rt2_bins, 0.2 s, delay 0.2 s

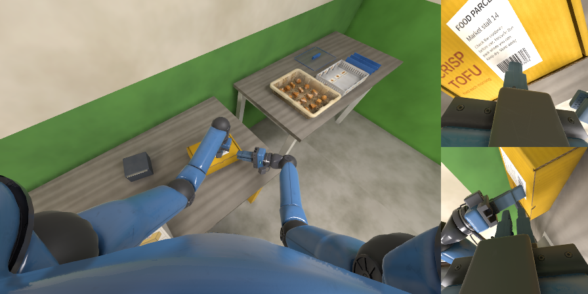R 527 -64 910, 28 92 -27, -29 -18 -94, 12. L 556 31 870, 0 0 -100, -23 -97 0, 0. Base. Camera 97 4 1668, 53 3 -85, 6 -100 0

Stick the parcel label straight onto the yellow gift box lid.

0 143 110 139 128 128 128 114 125 144 152 129 122 128 255 128 128 128
